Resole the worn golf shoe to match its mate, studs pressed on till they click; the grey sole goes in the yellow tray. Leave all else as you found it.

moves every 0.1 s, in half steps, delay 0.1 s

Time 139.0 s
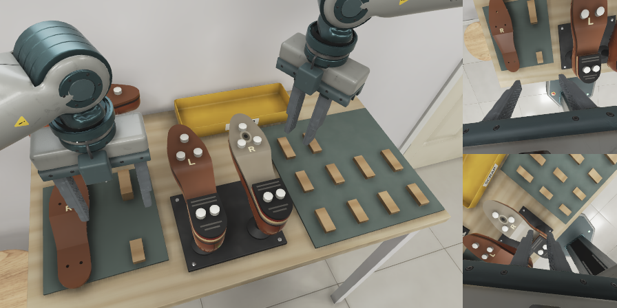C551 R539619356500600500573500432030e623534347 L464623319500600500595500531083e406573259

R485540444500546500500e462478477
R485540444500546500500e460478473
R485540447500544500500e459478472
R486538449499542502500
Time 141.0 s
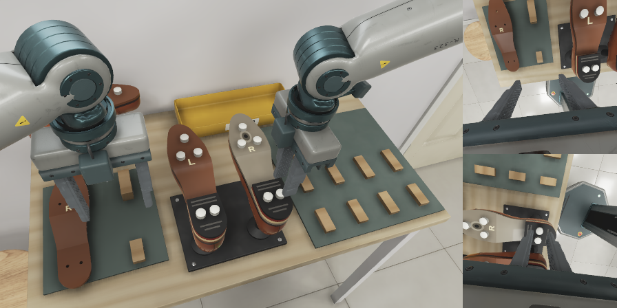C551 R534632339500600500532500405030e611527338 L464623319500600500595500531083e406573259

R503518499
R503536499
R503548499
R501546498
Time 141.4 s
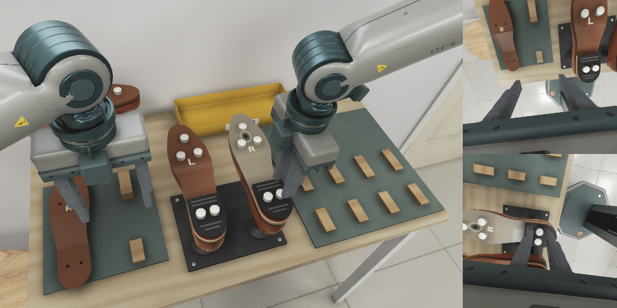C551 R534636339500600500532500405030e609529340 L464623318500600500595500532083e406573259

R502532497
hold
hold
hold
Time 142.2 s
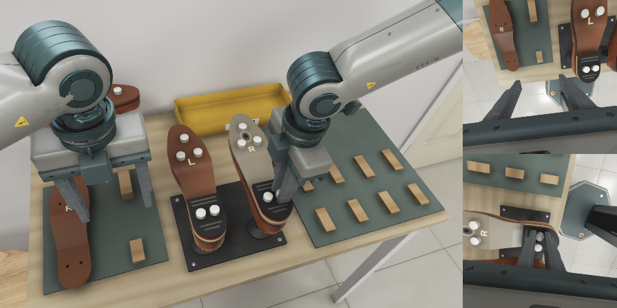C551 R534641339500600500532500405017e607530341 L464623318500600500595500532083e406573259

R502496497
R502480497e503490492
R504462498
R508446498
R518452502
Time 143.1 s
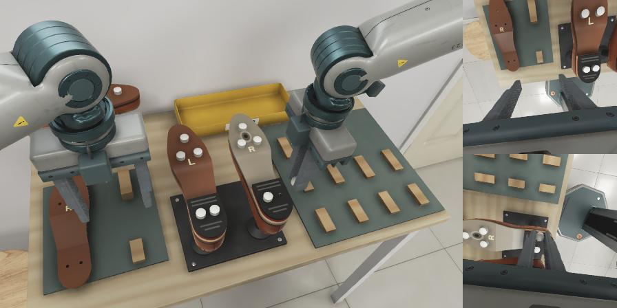C551 R542633342500600500532500405017e617527340 L464623319500600500595500532083e406573259

R615546530e588516516
R607568527e575526524
R599584526e560534529
R592592524e552538530
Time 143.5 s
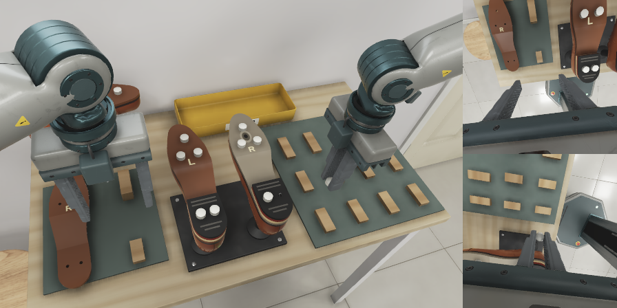C551 R562642347500600500532500405017e633529342 L464623318500600500595500532083e406573259

R590594524e558554539
R589594522e577586557
R589592522e599616564
R585590521e608634561
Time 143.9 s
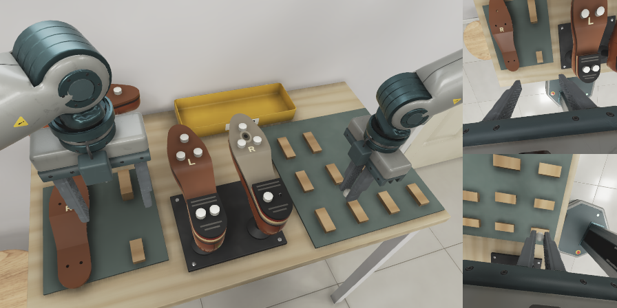C551 R579660352500600499532499405017e648544352 L464623318500600500595500532083e406573259

R571580519502502501500e595622545
R555566515e567594529
R536552507e544574520
R524544504e529566517
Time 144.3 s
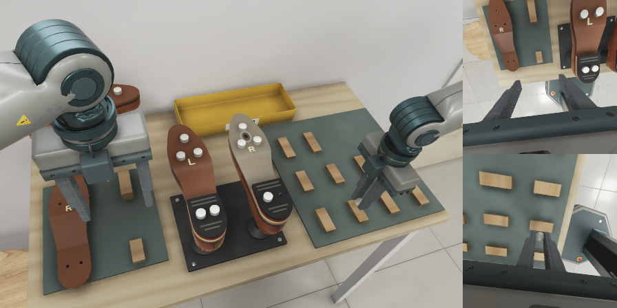C551 R589673355499600500531500405017e662562358 L464623319500600500595500532083e406573259

R513540502e518556517
R507538500
R503526499
R501512498
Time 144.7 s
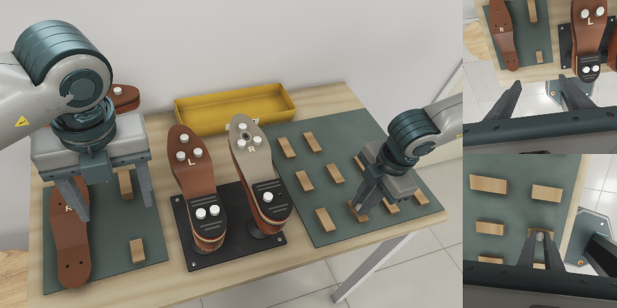C551 R591679356500600500531500405017e664570361 L464623319500600500595500532083e406573259

hold
hold
hold
R501502498500500500513
hold
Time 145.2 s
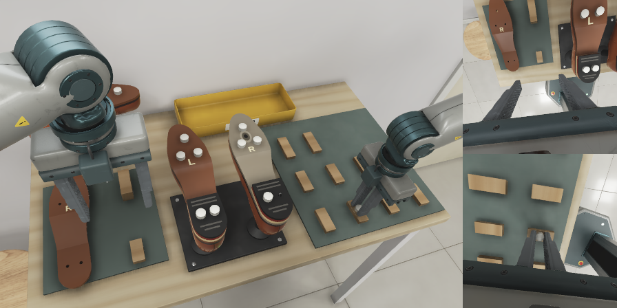C551 R591679356500600500531500405017e664570361 L464623318500600500595500532083e406573259

hold
hold
R502482497
R498456496
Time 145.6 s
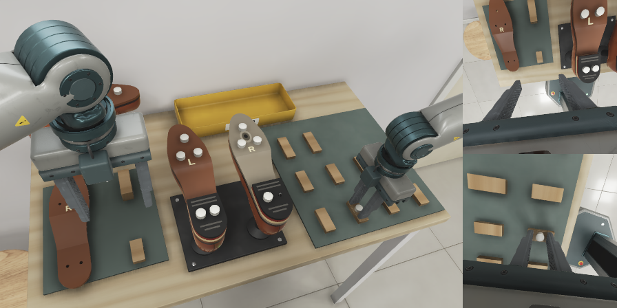C551 R591680356500600500531500405030e664570361 L464623319500600500595500532083e406573259

R481428492
R454410486e466440486
R431402477e442432490
R417400473e427430490
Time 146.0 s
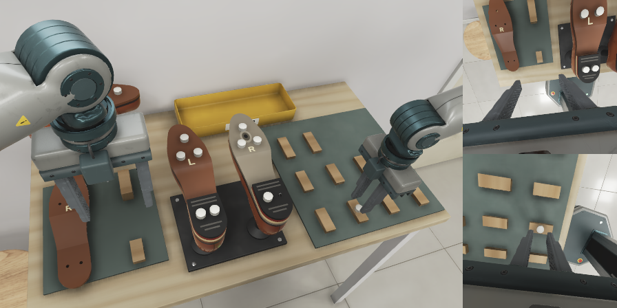C551 R588670355500600500531500405030e663564359 L464623319500600500595500532083e406573259

R411400471e425434490
R411400471e424438487
R411402471e425444486
R411404471e425448483
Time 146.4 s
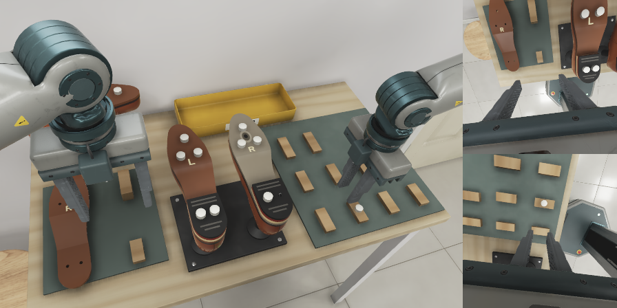C551 R570650350500600500531500405030e647549356 L464623319500600500595500532083e406573259

R405412469e415454483
R395426465e404460485
R385448463e390472488
R379470461e379484490
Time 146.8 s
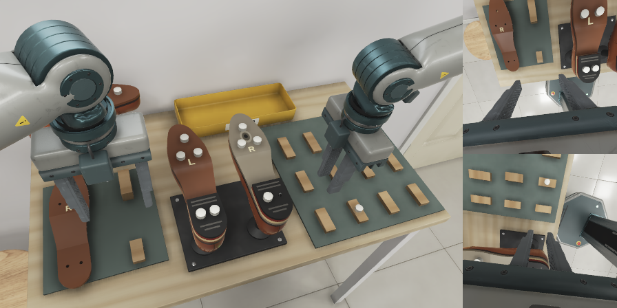C551 R556637345500600500531500405030e635542353 L464623318500600500595500532083e406573259

R385488463e380496491
R399500468e395502492
R425512476e418508496
R451522484
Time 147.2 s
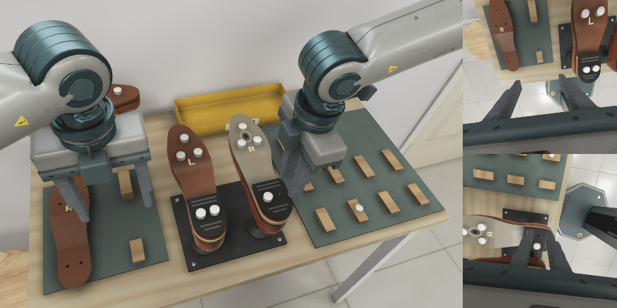C551 R533634339501600500531500405030e611540351 L464623319500600500595500532083e406573259

R473530489
R489538495
R498532496
R501520498
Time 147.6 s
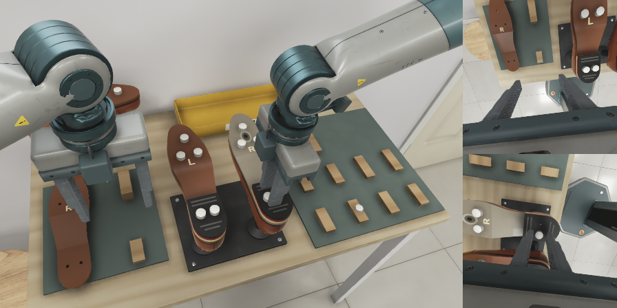C551 R528639337500600500531500405030e607542351 L464623319500600500595500532083e406573259

hold
hold
hold
R501498498500500500470
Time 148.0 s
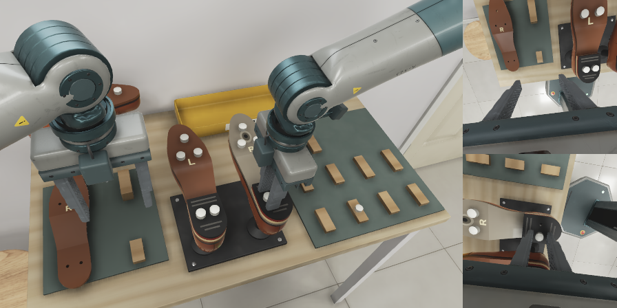C551 R528641337500600500531500405030e606543352 L464623318500600500595500532083e406573259

hold
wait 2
R502494497
R502478497
R505460496
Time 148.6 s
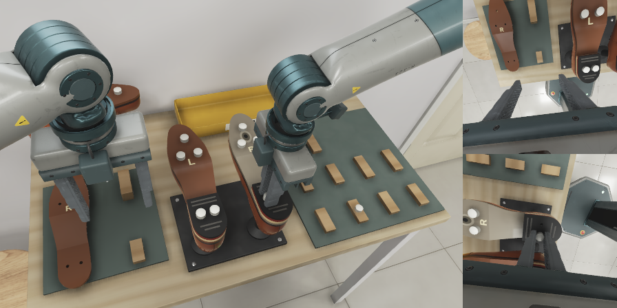C551 R528641337500600500531500405017e606543352 L464623319500600500595500532083e406573259

R511442498
R523448501
R552468513e553488500
R580488521e580494506
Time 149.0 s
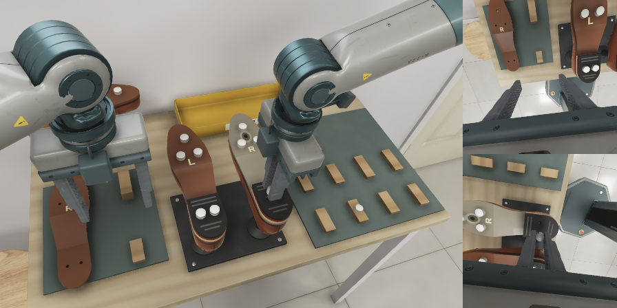C551 R530633337500600500531500405017e612540351 L464623318500600500595500532083e406573259

R609506528e605504513
R622518530e614514514
R616546528e603526519
R601574525e581540523
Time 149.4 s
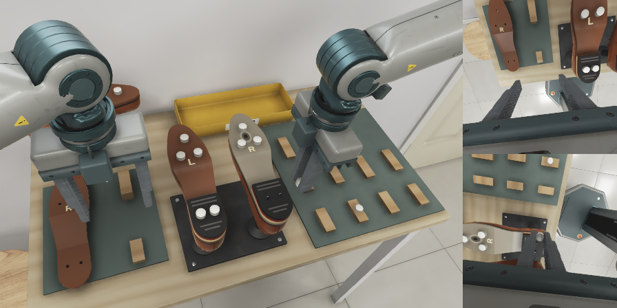C551 R548635342499600500531500405017e631541353 L464623319500600500595500532083e406573259

R579600519e551552532
R563616514e531560536
R553624511e517564538
R549622509e511566537
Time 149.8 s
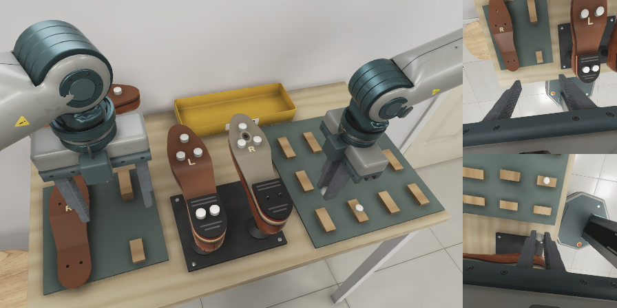C551 R561652346500600500531500405017e638551359 L464623319500600500595500532083e406573259

R542608506e506562533
R533588505e504554527
R522568503e500544522
R513554502e496536517
